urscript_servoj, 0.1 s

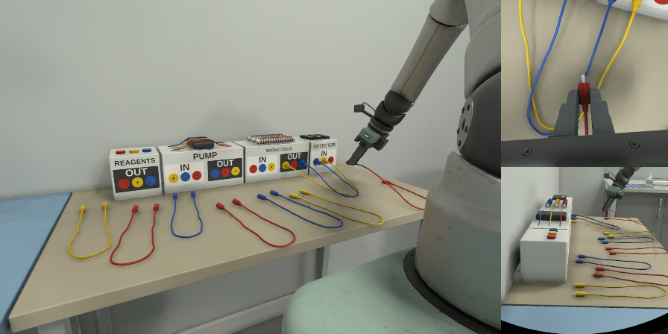R joints 55 45 17 91 27 35 -86, 561 -352 873, 47 18 -87, 35 -94 0, 12. Torso joints 498. Camera -57 323 1072, 87 -42 -25, -44 -90 1
servoj([0.9541, 0.7904, 0.2910, 1.5894, 0.4752, 0.6052, -1.5013])
rq_move(227)
set_torso([0.498])

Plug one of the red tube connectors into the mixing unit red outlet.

servoj([0.8393, 0.7664, 0.2576, 1.6214, 0.5058, 0.5050, -1.3502])
rq_move(255)
